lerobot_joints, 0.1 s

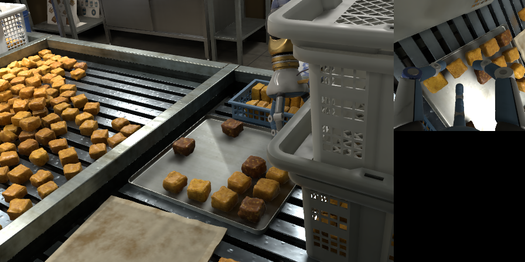R joints 7 26 13 106 25 23 38, 614 94 71, 43 28 -85, 55 -84 0, 59, tips 0 -37 146, 33 18 147, -32 19 147. Torso joints 388. Base. Camera 1372 419 590, -68 -52 -51, -56 82 -10
{"j1.pos": 7.2, "j2.pos": 26.3, "j3.pos": 12.7, "j4.pos": 105.9, "j5.pos": 25.4, "j6.pos": 22.9, "j7.pos": 38.3, "grip.pos": 41, "thumb_x.pos": 0.0, "thumb_y.pos": -37.3, "thumb_z.pos": 146.5, "index_x.pos": 32.6, "index_y.pos": 18.4, "index_z.pos": 146.7, "middle_x.pos": -32.5, "middle_y.pos": 19.1, "middle_z.pos": 146.8, "t1.pos": 388.0, "forward.pos": 0.0, "left.pos": 0.0, "turn_left.pos": 0.0}

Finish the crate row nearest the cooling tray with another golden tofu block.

{"j1.pos": 6.8, "j2.pos": 26.3, "j3.pos": 12.3, "j4.pos": 106.0, "j5.pos": 25.1, "j6.pos": 22.6, "j7.pos": 38.5, "grip.pos": 42, "thumb_x.pos": 0.0, "thumb_y.pos": -36.8, "thumb_z.pos": 146.4, "index_x.pos": 32.0, "index_y.pos": 18.7, "index_z.pos": 146.8, "middle_x.pos": -32.9, "middle_y.pos": 19.6, "middle_z.pos": 146.7, "t1.pos": 388.0, "forward.pos": 0.0, "left.pos": 0.0, "turn_left.pos": 0.0}
